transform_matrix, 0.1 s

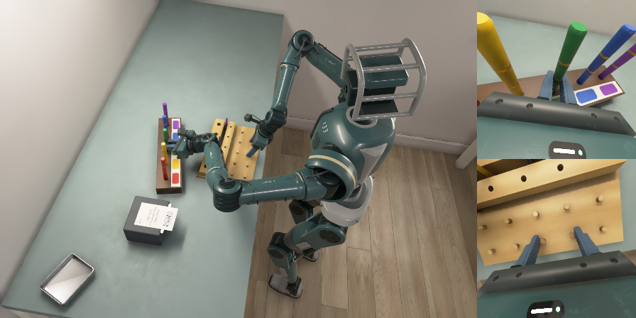R 377 43 25, 34 10 -94, 29 -96 1, 67. L 655 244 75, 88 14 -46, 16 -99 -1, 14. Base. Camera 46 963 1219, 23 -56 -80, -88 -47 7
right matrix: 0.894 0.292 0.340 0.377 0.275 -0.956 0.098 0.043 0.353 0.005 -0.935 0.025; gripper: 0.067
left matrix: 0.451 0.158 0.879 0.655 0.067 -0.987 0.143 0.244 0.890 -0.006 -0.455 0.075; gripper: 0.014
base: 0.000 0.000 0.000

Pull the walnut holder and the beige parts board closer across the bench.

right matrix: 0.896 0.292 0.333 0.375 0.276 -0.956 0.096 0.042 0.347 0.006 -0.938 0.023; gripper: 0.078
left matrix: 0.458 0.158 0.875 0.651 0.070 -0.987 0.142 0.241 0.886 -0.003 -0.463 0.073; gripper: 0.030
